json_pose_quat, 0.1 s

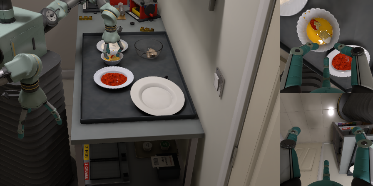R 419 -317 230, 0 0 -100, 0 100 0, 142, tips 0 -82 147, 71 41 147, -71 41 147. L 279 444 90, -1 3 -100, 91 42 0, 49, tips 0 33 147, 28 -16 147, -28 -16 147. Base. Camera 1189 -1068 1108, -35 73 -59, 89 45 3
{"right": {"position": [0.419, -0.317, 0.230], "rotation": [0.001, 0.000, -1.000, 0.000], "gripper": 0.142, "thumb": [0.000, -0.082, 0.147], "index": [0.071, 0.041, 0.147], "middle": [-0.071, 0.041, 0.147]}, "left": {"position": [0.279, 0.444, 0.090], "rotation": [0.012, -0.540, -0.841, -0.007], "gripper": 0.049, "thumb": [0.000, 0.033, 0.147], "index": [0.028, -0.016, 0.147], "middle": [-0.028, -0.016, 0.147]}, "base": [0.000, 0.000, 0.000]}

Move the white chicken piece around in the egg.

{"left": {"position": [0.261, 0.476, 0.082], "rotation": [0.003, -0.501, -0.866, -0.001], "gripper": 0.050, "index": [0.028, -0.017, 0.147], "middle": [-0.029, -0.017, 0.147]}}
